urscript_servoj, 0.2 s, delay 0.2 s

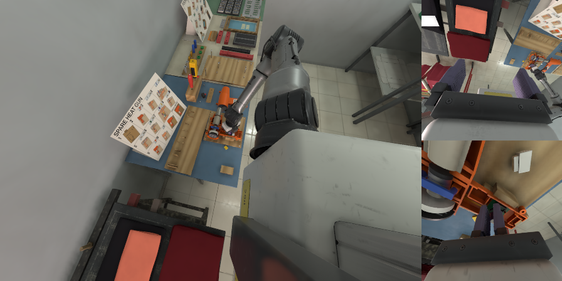R joints -42 78 -28 118 30 -41 -76, 121 -446 923, 0 0 -100, -75 -67 0, 10. L joints 124 32 -94 101 121 -99 70, 454 118 1521, 0 0 -100, 0 -100 0, 94. Torso joints 588. Base. Head -80 69. Camera 170 -55 1711, 6 -36 -93, -98 -17 0
servoj([-0.7295, 1.3602, -0.4921, 2.0576, 0.5216, -0.7238, -1.3335]) # right
rq_move(227) # right
servoj([2.1619, 0.5657, -1.6410, 1.7585, 2.1090, -1.7192, 1.2159]) # left
rq_move(0) # left
set_torso([0.588])
set_base([0.000, 0.000, 0.0000])
set_head([-1.3955, 1.1985])

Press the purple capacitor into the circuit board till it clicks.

servoj([-0.7144, 1.3476, -0.4989, 2.0484, 0.5372, -0.7349, -1.3465]) # right
rq_move(255) # right
set_base([0.000, 0.000, 0.0001])
set_head([-1.3941, 1.1985])
